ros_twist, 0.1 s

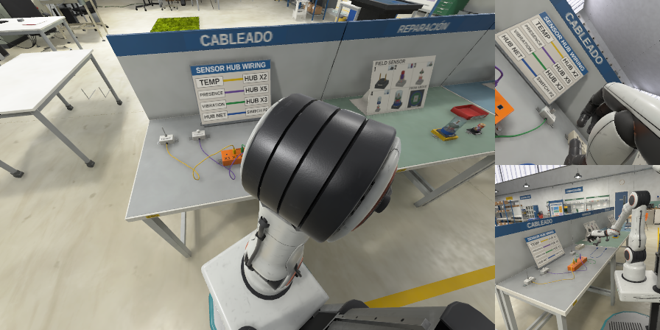R 377 -422 149, 40 -43 -81, 84 -19 51, 12, tips 24 43 155, 24 91 157, 9 61 105, -14 57 94, -30 55 85. Base. Camera 4 113 658, 53 -35 -77, -55 -84 0

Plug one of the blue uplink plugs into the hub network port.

twist: {linear: {x: -0.132, y: -0.187, z: -0.005}, angular: {x: -0.56, y: 0.30, z: -0.39}}
gripper: {position: 0.012}
thumb: {thumb_x: 0.000, thumb_y: 0.000, thumb_z: 0.000}
index: {index_x: 0.000, index_y: 0.000, index_z: 0.000}
middle: {middle_x: 0.000, middle_y: 0.000, middle_z: 0.000}
ring: {ring_x: 0.000, ring_y: 0.000, ring_z: 0.000}
little: {little_x: 0.000, little_y: 0.000, little_z: 0.000}
cmd_vel: {linear: {x: 0.000, y: 0.000}, angular: {z: 0.00}}
